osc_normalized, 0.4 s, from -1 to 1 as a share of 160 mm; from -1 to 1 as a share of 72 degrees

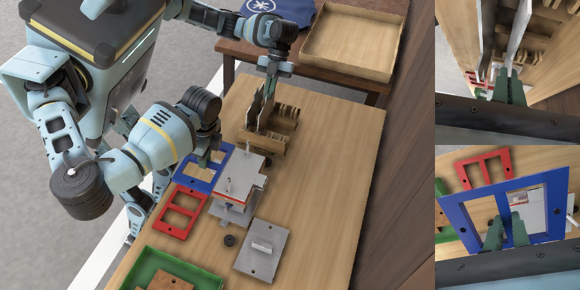R 431 -183 220, -1 -1 -100, 2 100 -1, 15. L 493 184 165, -1 -53 -85, 100 -2 1, 3. Base. Camera 714 -720 1005, -27 59 -77, 92 39 -2

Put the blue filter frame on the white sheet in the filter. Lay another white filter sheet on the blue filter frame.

[0.377, 0.338, -0.017, 0.000, 0.000, 0.000, 1.00, 0.000, 0.000, 0.000, 0.000, 0.000, 0.000, 1.00, 0.000, 0.000, 0.000]
